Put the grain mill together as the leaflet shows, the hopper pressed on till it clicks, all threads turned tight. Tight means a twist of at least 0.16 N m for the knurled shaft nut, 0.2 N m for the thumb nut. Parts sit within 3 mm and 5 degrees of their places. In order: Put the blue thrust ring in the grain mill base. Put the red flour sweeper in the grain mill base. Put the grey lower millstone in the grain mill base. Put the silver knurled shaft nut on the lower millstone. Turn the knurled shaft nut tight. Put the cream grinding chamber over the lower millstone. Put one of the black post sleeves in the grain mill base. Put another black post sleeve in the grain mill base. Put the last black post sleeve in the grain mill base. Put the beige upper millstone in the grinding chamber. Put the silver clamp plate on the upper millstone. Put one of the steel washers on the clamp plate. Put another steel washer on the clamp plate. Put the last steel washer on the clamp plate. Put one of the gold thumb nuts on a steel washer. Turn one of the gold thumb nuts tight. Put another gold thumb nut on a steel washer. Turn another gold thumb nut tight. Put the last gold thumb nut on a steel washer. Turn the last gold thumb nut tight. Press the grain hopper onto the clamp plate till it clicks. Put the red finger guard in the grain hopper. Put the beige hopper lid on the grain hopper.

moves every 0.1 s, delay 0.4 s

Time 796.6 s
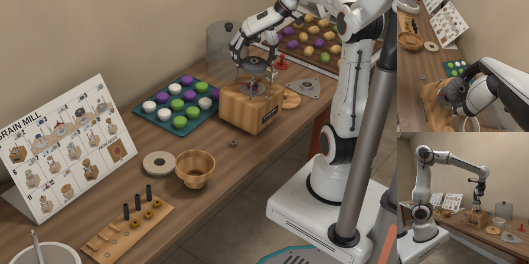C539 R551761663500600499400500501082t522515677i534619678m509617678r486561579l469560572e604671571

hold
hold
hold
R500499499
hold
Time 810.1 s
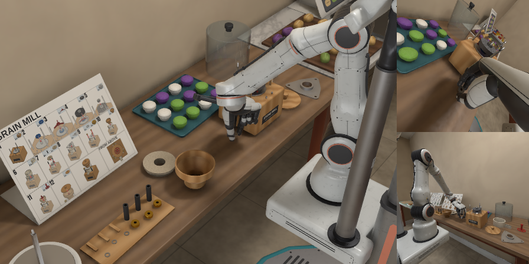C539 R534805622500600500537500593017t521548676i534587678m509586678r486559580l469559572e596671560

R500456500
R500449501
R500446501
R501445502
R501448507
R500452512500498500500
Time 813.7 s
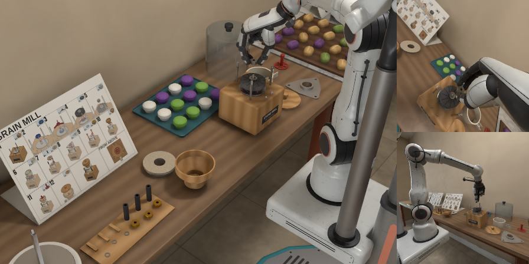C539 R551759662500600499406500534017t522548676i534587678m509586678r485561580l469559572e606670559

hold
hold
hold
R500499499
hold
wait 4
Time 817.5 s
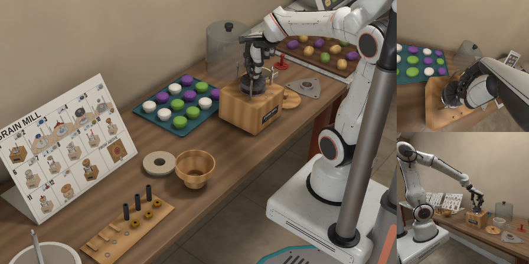C539 R551769662499600500489500599017t521548676i533586678m509585677r485561580l469559572e612671547

R499501500499547498500
R499501500499550498500
R499501500498552499500
R499501501498552499500
R500501501498551499500
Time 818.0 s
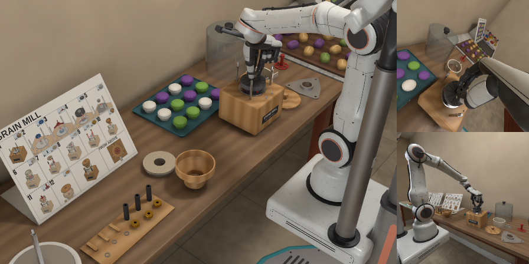C539 R551769662499600501558500581017t521548676i533586677m509585677r485561580l469559572e603670560

R500501500498547499500
R500501500498540500500t504518495i499491497m499492496
R500501500498525500500t501507498i499496499m500496499
Rt500499500i499500500m501500500
Rt500499500i500501500m500501500
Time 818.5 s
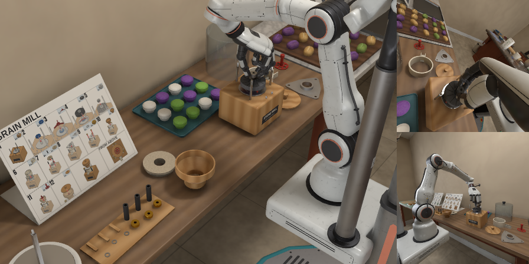C539 R551769662501600501600499501017t520548676i533586677m509585677r485561580l469559572e583677582

Rt500498500i500502500m500502500
Rt500498500i500502500m500502500
hold
hold
hold
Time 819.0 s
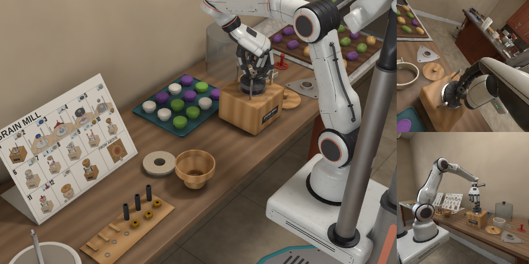C539 R551769662501600500598499479021t520545676i533588678m509587678r485561580l469559572e580680587

Rr501500500l499500500
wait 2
R501500499500486501500
R501500500500472501500r499500500l501500500
R502498499500460500500
R501498499501451500500
R501498497501447501500i500499500
R501498497501447501500
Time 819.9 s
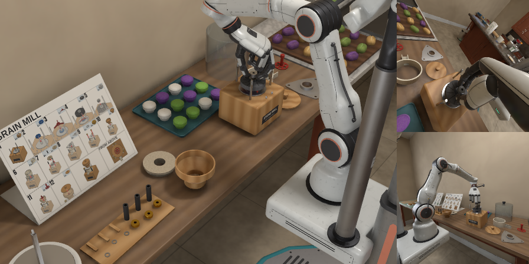C539 R551770662500600499600500500024t520544676i533589678m509589678r486561580l468559572e583677583

R501498498501448501500
R501498498501450501500t501501500i500499500m499498500r500496514l502496512
R502498499502456502500t501504500i500496500m499500500l502496513
R502498499502467502500i500495500
R501498499502490501500t501504500i500501500
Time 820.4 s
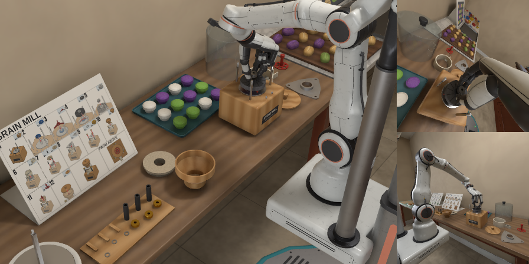C539 R551770662501600498557501582024t520544676i533589678m510589678r486561580l468559572e601670562

R500499499501515501500t501505499i500497499m500496499r500500499l500500499
R500500500500534501500t501512496i499492497m500492497r500500496l501500496
R500500501500546500500t502519494i498488496m500489496r500500496
R500500501500552499500r500500496l501501496
R500500501499553499500t502519494i498489497r500500496l501501496
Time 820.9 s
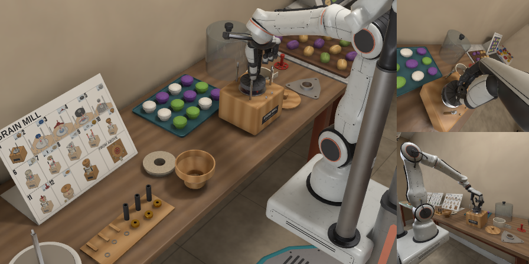C539 R551770662501600499524500597020t521547677i534588678m509588678r486557593l470555585e609670553

R500500501499554499500r500501496
R500500501498554499500r500501496l501501497
R500500501498548499500r500501496l500501497
R501500501498540499500t502516495i498492497m500493497
R501500500499526500500t501507498i499496499m500497499r499500500l500499500
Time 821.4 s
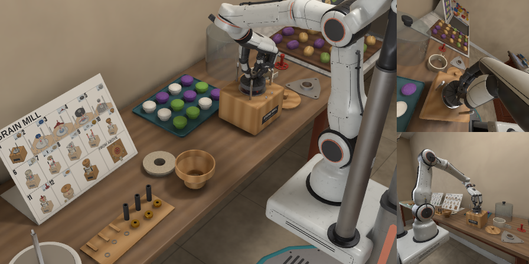C539 R551770662499600501592500538017t521548676i534585678m509586677r486557586l470556578e590673573

R501500500499509500500t500499500i500501500m500501500r500500502l500499502
R501499499499490500500
R501500499499475500500t500499500i500502500m500502500l501500501
R501499499500462501500t500498500i500502500m500502500r500500501
R501499499500452501500
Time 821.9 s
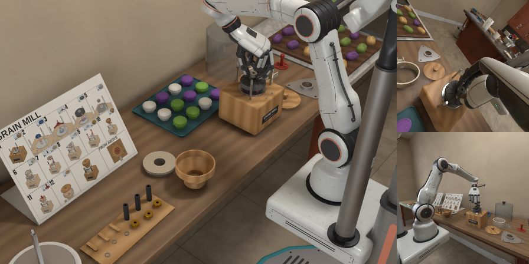C539 R551770662501600500598499480019t521547676i534586678m509587678r486557584l469556576e580679587

R501498498501448501500
R501498498501446501500
R501498497501447501500
R501498498501449501500t501501500i500498500m500499500r500500507l500499506
R501498498502455502500t501505500i500494500m500495500r500500508l500499507
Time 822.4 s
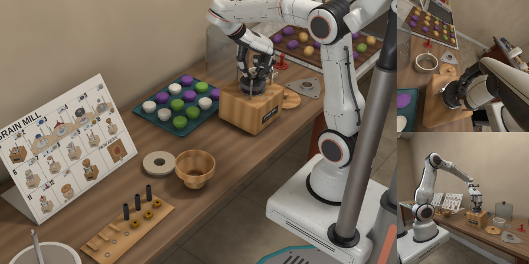C539 R551770662501600498587500550024t521544676i534589678m509590678r486557586l470556577e592672571

R502498499502463502500
R502498499502485501500t500501500i500499500m500501500
R500499500501510501500t500505498i499496498m500498498r499500500
R499500500500531501500t501513496i498492497m500494497r500500496l501501497
R500500501500544500500t502520494i498488496m499489496l501501496
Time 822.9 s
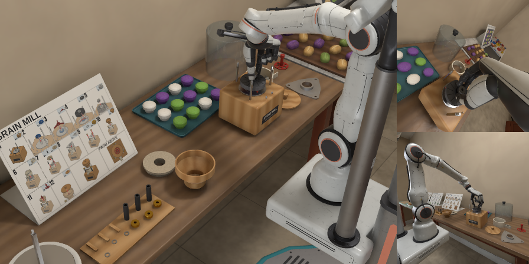C539 R551770662501600499516501599019t522546677i534586679m509587678r486557593l470555584e609670552

R500499501500551499500r500500496
R500499501500553499500r500500496l501501496
R500499501499554499500t502520494r500500496
R500499501498555499500r500501496l500501497
R500499501498550499500r500501496l500501497
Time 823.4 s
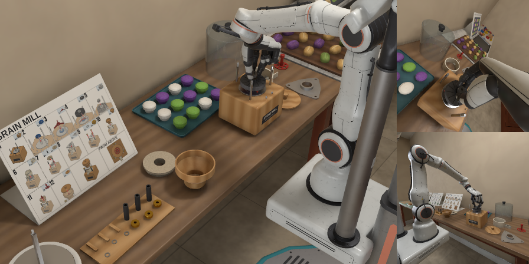C539 R551770662500600500559500581017t521548676i534585678m509586677r486557590l470556581e604670559

R501499501499542499500t503518494m500492497
R501499500499529500500t501509498i499495499m500496499r500500499l500500499
R501499500t500499500i500501500m500499500r500499502l500499502
R501499500499494500500m500501500
R501500499499478500500t500499500i500502500m500501500r500500502
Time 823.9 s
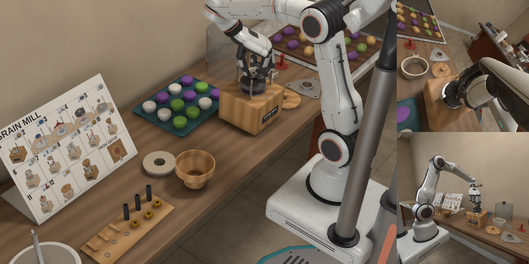C539 R551770662501600500600499490016t521548676i535585678m508586678r486558583l470558575e582678584

R501499499500464501500t500498500i500502500m500502500
R501499499500454501500i500502500m500502500
R501498498501447500500m500502499
R501499498501446501500
R501498497501447501500i500501500m500499500r500500501l501500501
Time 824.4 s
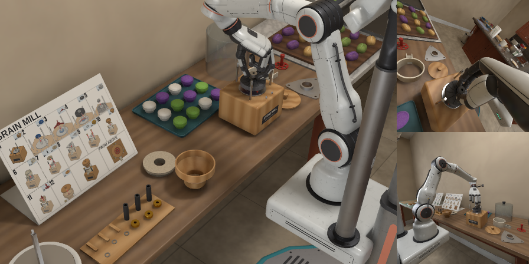C539 R551770662500600499600500509022t521545677i535588678m508588678r487557586l470557577e584676581

R501498498501449501500m500499501r500500502l501500502
R501498498501453502500t501505500i499494500m501496501r499500508l500498507
R502499499502462502500m501495500
Ri499493499m500500499l500499504
R501498500501505501500t500504499i499497499m500497499r500500501
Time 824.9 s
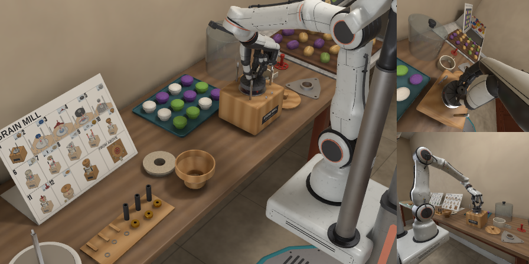C539 R551770662501600498555501583024t520544676i535589678m508589678r487557587l470557578e600670563

R500499500500527501500t501512496i498493497m499494497r500500496l501501497
R499500500500542500500t501519494i498490497m500490497l501501496
R499499500500549499500t502521493i498489496m499490496r500500496
R500499501500552499500i498488496m500490496r500500496l501501496
R500499501499555499500r500500496
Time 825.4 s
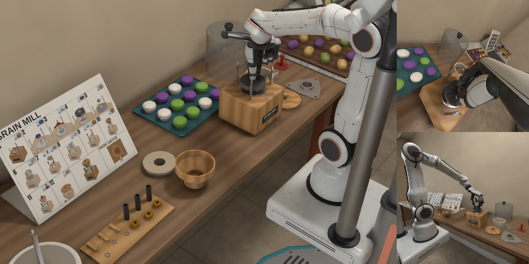C539 R551770662500600499525501597019t521546677i534586679m509587678r486557594l470555584e609670553

R500499501498554499500r500501496l501501497
R500499501498551499500r500501496l500501497
R500499501499544499500
R501499501499532500500t501511497i499494498m500494498r500500499l500500499
R501499500499515501500t500501500i500499500m500499500r500500502l501499502
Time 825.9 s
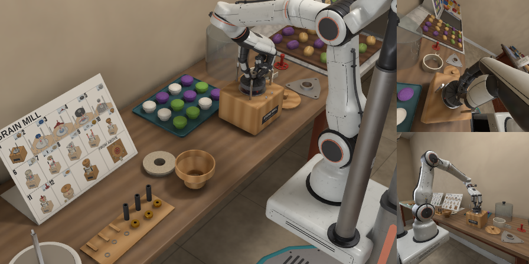C539 R551770662500600501593500536017t521548676i534585678m509586678r486557587l470557578e592672571

Rt500499500i500501500m500501500
Rt501499500i500502500m500501500
Rt501498500i500502500m500502500
Rt500498500i500502500m500502500
Rt500498500i499503500m500503500
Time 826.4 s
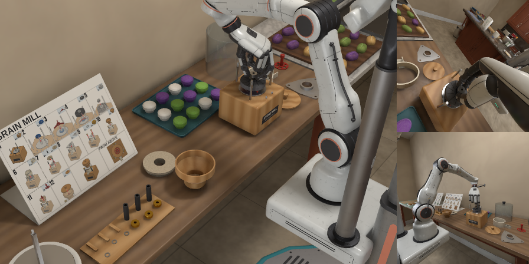C539 R551770662500600500598500479019t520546677i535585679m509587678r486558585l470557577e581679587

Ri500502500
Ri499502500m500500499r500500503l500499502
Rr500499506l499500504
Rm500499500r500499506
Rt501499500r500500503l500500502
Rr500500502l501500502
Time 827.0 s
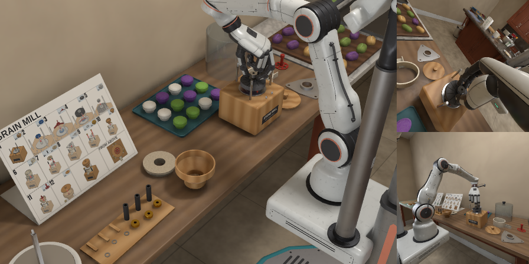C539 R551770662500600500598500479026t521543677i535590679m509591678r486558586l470557578e580680587

Ri500499500
Rl500500502
Rl500499502
hold
Rl501499501
R502499499
hold
